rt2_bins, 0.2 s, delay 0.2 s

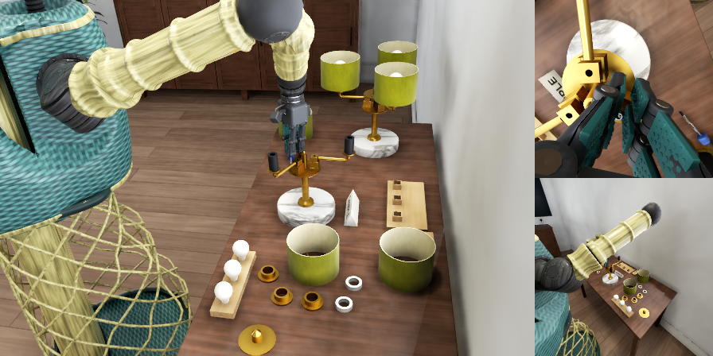R 613 -236 222, 0 0 -100, -3 100 0, 9. Base. Camera 0 -1370 937, 35 77 -53, 89 -46 -7

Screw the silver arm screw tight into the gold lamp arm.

0 128 131 128 129 128 97 254 128 128 128
